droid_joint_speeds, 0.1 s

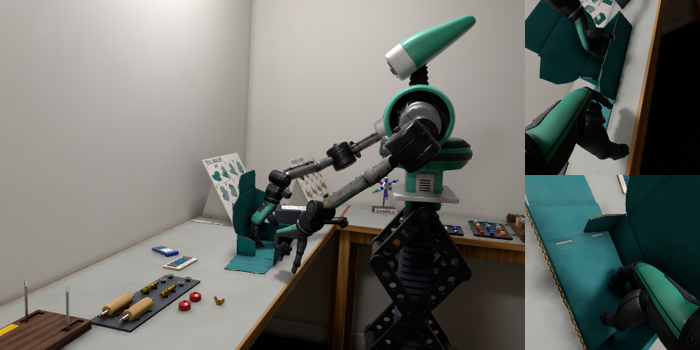R joints 57 14 -80 73 46 -67 30, 476 17 828, -26 -21 -94, 81 48 -33, 42, tips 15 18 124, 24 75 125, 6 75 125, -10 40 66, -22 39 60. L joints 16 82 -59 116 45 -12 -2, 360 276 838, 22 6 -97, -62 78 -9, 49, tips 15 -3 124, 15 -90 125, 6 -43 74, -10 -40 66, -21 -39 60. Torso joints 355. Base. Camera 128 1681 1292, 22 -97 -14, -97 -23 5

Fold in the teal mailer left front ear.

[-0.03, -0.01, -0.01, -0.05, -0.02, 0.05, -0.01, 0.56, 0.000, 0.000, 0.000, 0.000, 0.000, 0.000, 0.000, 0.000, 0.000, 0.000, 0.000, 0.000, 0.000, 0.000, 0.000, -0.01, 0.00, 0.01, 0.01, -0.02, -0.01, 0.02, 0.49, 0.000, 0.000, 0.000, 0.000, 0.000, 0.000, 0.000, 0.000, 0.000, 0.000, 0.000, 0.000, 0.000, 0.000, 0.000, 0.000, 0.000, 0.000, 0.00]
